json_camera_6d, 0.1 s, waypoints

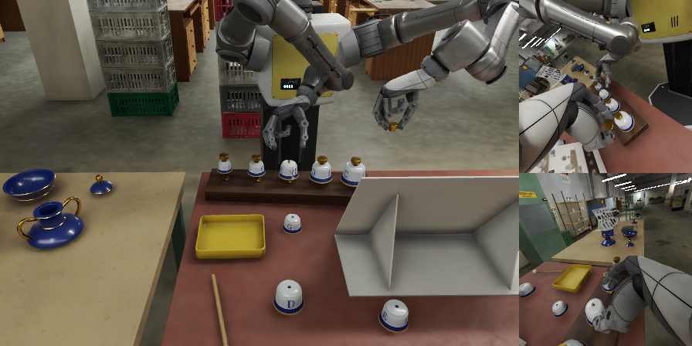R 79 -81 1087, 4 98 -19, -100 4 -4, 63, tips 12 11 134, 26 90 135, 6 90 135, -11 44 71. L 333 -125 979, 1 85 53, 98 11 -19, 17, tips 15 -32 134, 26 -65 136, 7 -65 136, -11 -46 60. Base. Camera 1505, -1 -85 -53
{"right": {"position": [0.079, -0.081, 1.087], "rotation": [0.036, -0.195, -0.980, -0.998, 0.035, -0.043], "gripper": 0.063, "thumb": [0.012, 0.011, 0.134], "index": [0.026, 0.090, 0.135], "middle": [0.006, 0.090, 0.135], "ring": [-0.011, 0.044, 0.071]}, "left": {"position": [0.333, -0.125, 0.979], "rotation": [0.220, -0.521, 0.825, 0.975, 0.112, -0.190], "gripper": 0.017, "thumb": [0.015, -0.032, 0.134], "index": [0.026, -0.065, 0.136], "middle": [0.007, -0.065, 0.136], "ring": [-0.011, -0.046, 0.060]}, "base": [0.000, 0.000, 0.000]}

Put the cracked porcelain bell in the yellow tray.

{"right": {"position": [0.080, -0.068, 1.087], "rotation": [0.038, -0.197, -0.980, -0.998, 0.037, -0.047], "gripper": 0.063, "thumb": [0.013, 0.011, 0.134], "index": [0.026, 0.091, 0.135], "middle": [0.006, 0.091, 0.135], "ring": [-0.011, 0.044, 0.072]}, "left": {"position": [0.334, -0.124, 0.979], "rotation": [0.220, -0.523, 0.823, 0.976, 0.113, -0.188], "gripper": 0.001, "thumb": [0.017, -0.051, 0.128], "index": [0.023, -0.052, 0.131], "middle": [0.007, -0.058, 0.132], "ring": [-0.011, -0.045, 0.061]}, "base": [0.000, 0.000, 0.000]}
